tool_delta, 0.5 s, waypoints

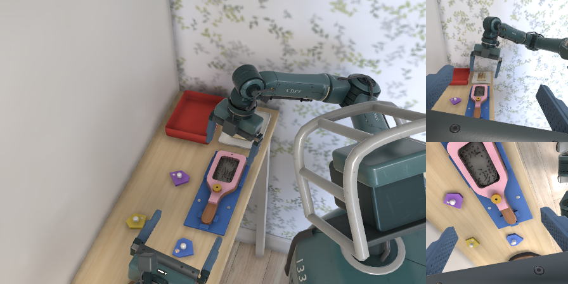R 2 993 901, -22 97 -9, 83 14 -54, 110. L -82 813 540, 37 7 93, 91 20 -38, 110. Base. Camera 1170, -3 73 68, 100 4 0

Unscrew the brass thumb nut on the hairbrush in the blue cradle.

R555521523489523548500 L500500500
